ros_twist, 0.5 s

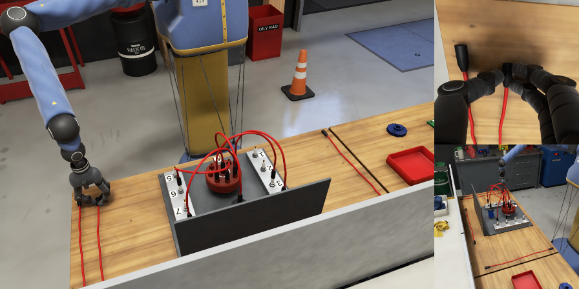R 693 -658 22, 0 0 -100, -1 100 0, 8, tips 0 -15 176, 15 17 178, -15 15 178. Base. Camera 1593 -407 1003, -72 20 -67, 30 95 -4

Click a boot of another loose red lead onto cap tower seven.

twist: {linear: {x: -0.080, y: 0.000, z: 0.001}, angular: {x: 0.00, y: 0.00, z: 0.00}}
gripper: {position: 0.000}
thumb: {thumb_x: 0.000, thumb_y: 0.000, thumb_z: 0.000}
index: {index_x: 0.000, index_y: 0.000, index_z: 0.000}
middle: {middle_x: 0.000, middle_y: 0.000, middle_z: 0.000}
cmd_vel: {linear: {x: 0.000, y: 0.000}, angular: {z: -0.002}}
